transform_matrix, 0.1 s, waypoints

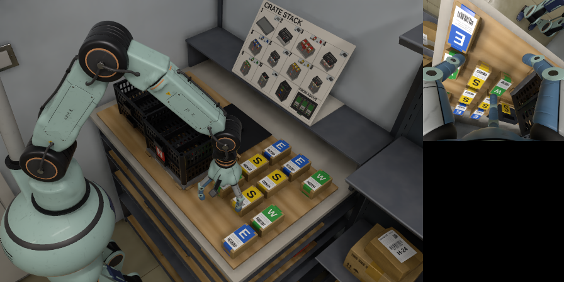R 355 -300 149, 0 1 -100, -1 100 1, 111, tips 0 -63 147, 55 32 147, -55 32 147. Base. Camera -105 -831 1091, 43 55 -71, 79 -62 0
matrix: -1.000 -0.008 -0.003 0.355 -0.008 1.000 0.010 -0.300 0.003 0.010 -1.000 0.149; gripper: 0.111; thumb: 0.000 -0.063 0.147; index: 0.055 0.032 0.147; middle: -0.055 0.032 0.147
base: 0.000 0.000 0.000

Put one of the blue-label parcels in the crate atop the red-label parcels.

matrix: -1.000 -0.008 -0.003 0.345 -0.008 1.000 -0.004 -0.364 0.003 -0.004 -1.000 0.114; thumb: 0.000 -0.064 0.147
